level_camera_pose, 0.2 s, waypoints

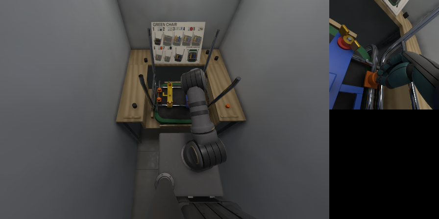R 282 724 586, 6 100 -6, 46 2 89, 1, tips 12 33 104, 19 46 105, 6 47 105. Base. Head 0 62. Camera 834, 0 88 47, 100 0 0
R570681396506600494546502589001t500500500i500500500m500500500 B500500500 E500500

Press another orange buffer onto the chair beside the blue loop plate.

R570685395506600493546503589007t501497502i502505502 E499500
